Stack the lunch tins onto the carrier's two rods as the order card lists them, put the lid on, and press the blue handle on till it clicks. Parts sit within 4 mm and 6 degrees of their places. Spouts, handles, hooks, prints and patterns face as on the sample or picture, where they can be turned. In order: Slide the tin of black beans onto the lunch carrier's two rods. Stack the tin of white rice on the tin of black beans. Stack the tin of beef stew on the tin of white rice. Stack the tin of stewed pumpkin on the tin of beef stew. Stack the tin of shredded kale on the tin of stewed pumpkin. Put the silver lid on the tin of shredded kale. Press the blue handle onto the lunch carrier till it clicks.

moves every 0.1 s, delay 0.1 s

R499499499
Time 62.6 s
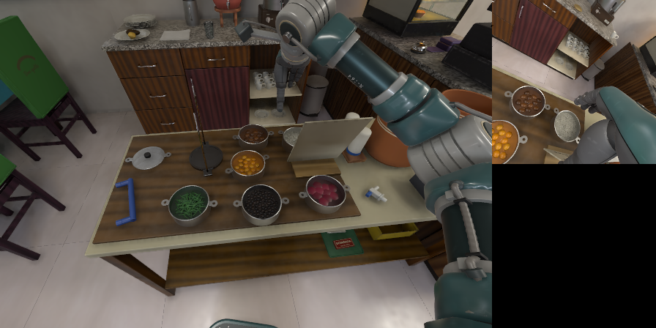C549 R526570373501600500513500599096t515488623i521606624m504606625r487607622l472604602e582555302 E507549

R502499500500502499500
R508499501499504498500
R515498502499508497500
R522497504499511497500
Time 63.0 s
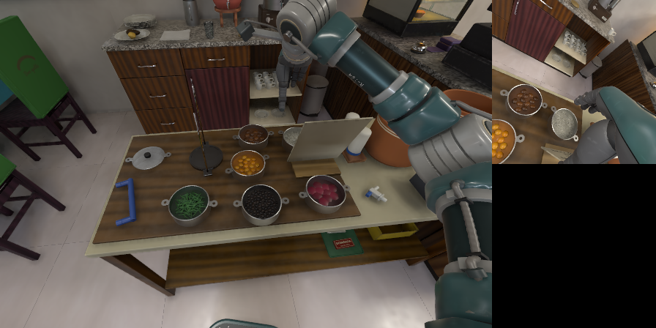C549 R528570374502600499517501599096t515488623i521606624m504606625r487607622l472604602e582554302 E507549

R528496506498513496500
R531497507497515495500
R532496507496516495500
R532496507496516495500
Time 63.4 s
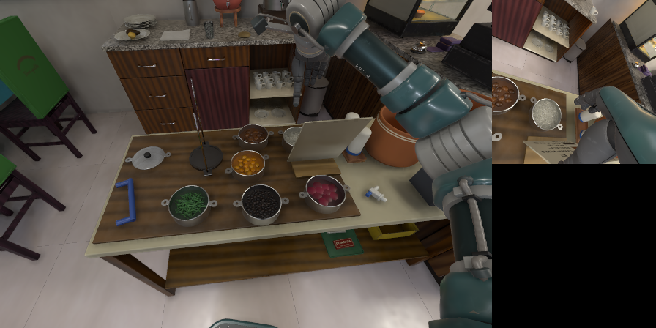C549 R541569376507600494536503593096t515488623i521606624m504606625r487607622l472604602e583551301 E507549

R533496507496516495500e498484500
R533496507496516495500
R534495507496516495500
R532497507496516496500
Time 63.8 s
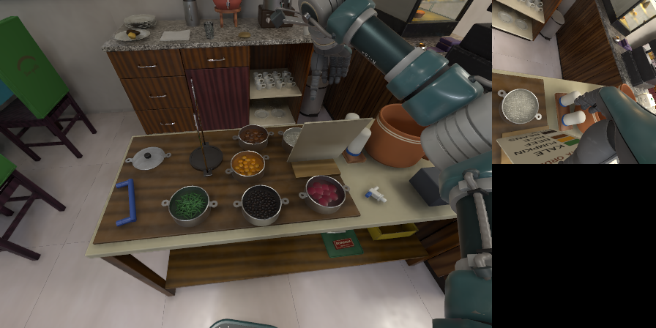C549 R555568379511598486557505582096t515488623i521606624m504606625r487607622l472604602e582546301 E507549

R529497506496515497500e490486503
R525497505497512497500e491485502
R519496503498509497500
R513497502498507498500
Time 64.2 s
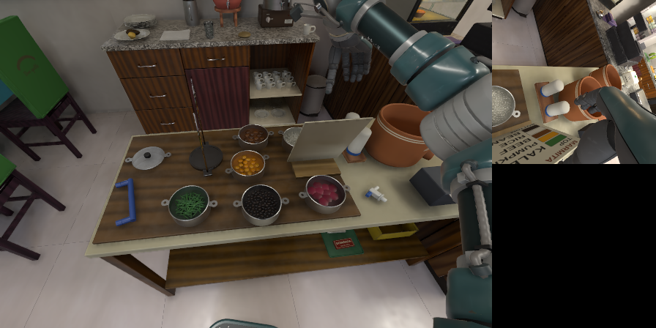C549 R568566382512597478573507569096t515488623i521606624m504606625r487607622l472604602e578540302 E507549

R507499501
hold
hold
hold
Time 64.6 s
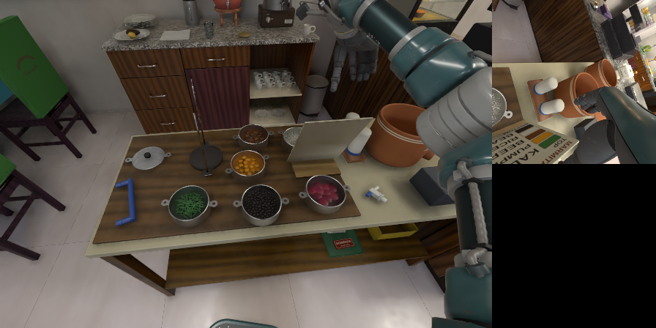C549 R571566382512596476576507565096t515488623i521606624m504606625r487607622l472604602e576538303 E507549

hold
hold
R498499498
R497499498
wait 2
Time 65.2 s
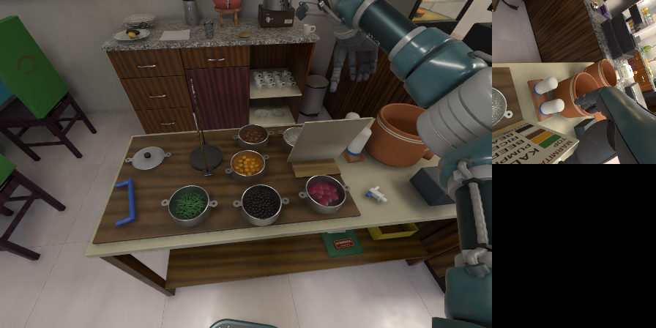C549 R570566382512596476576507565096t515488623i521606624m504606625r487607622l472604602e576539303 E507549

hold
B500500501
B503501509
B507502522
B512503538
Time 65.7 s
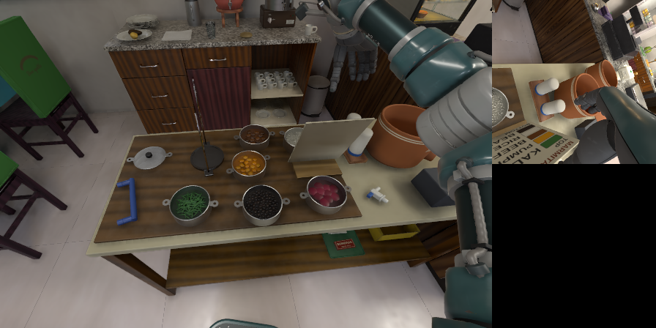C549 R570566382512596476576507565096t515488623i521606624m504606625r487607622l472604602e577539302 E507549

R497500501 B516503552
B519505563
B521506570
B522506574
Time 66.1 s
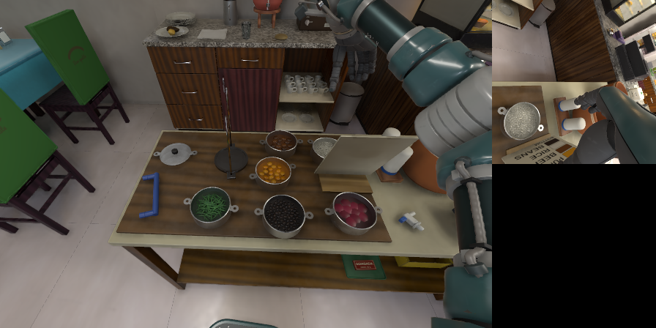C549 R570566382512596476576507565096t515488623i521606624m504606625r487607622l472604602e578539300 E507549

B523506575
B522506572
R500499498500501500500 B520506565
R499499498 B516504556
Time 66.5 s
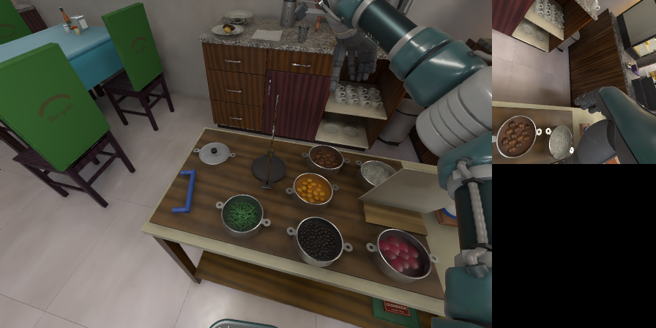C549 R570566382512596476576507565096t515488623i521606624m504606625r487607622l472604602e578538299 E507549

B513503544
B509502530
B505501515
hold
